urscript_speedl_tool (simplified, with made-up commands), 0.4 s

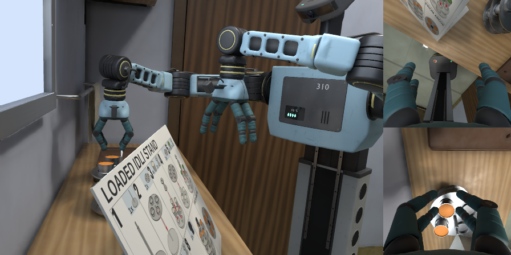R -213 219 907, -2 100 9, 97 0 22, 33, tips 19 -25 131, 19 25 131, -19 24 131, -19 -25 131. L 98 141 778, 0 100 0, -67 0 74, 112, tips 19 66 131, 19 -66 131, -19 -66 131, -19 66 131. Base. Camera 386, 1 17 99, 100 -7 0

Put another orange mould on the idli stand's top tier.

right: speedl(in_tool([0.227, 0.032, 0.061, 0.00, -0.04, 0.16]), a=5)
right: rq_move(179)
right: set_thumb([0.000, 0.000, 0.000])
right: set_index([0.000, 0.000, 0.000])
right: set_middle([0.000, 0.000, 0.000])
right: set_ring([0.000, 0.000, 0.000])
left: speedl(in_tool([0.000, 0.001, 0.000, 0.00, 0.00, 0.00]), a=5)
left: rq_move(0)
left: set_thumb([0.000, 0.000, 0.000])
left: set_index([0.000, 0.000, 0.000])
left: set_middle([0.000, 0.000, 0.000])
left: set_ring([0.000, 0.000, 0.000])
set_base([0.000, 0.000, 0.000])
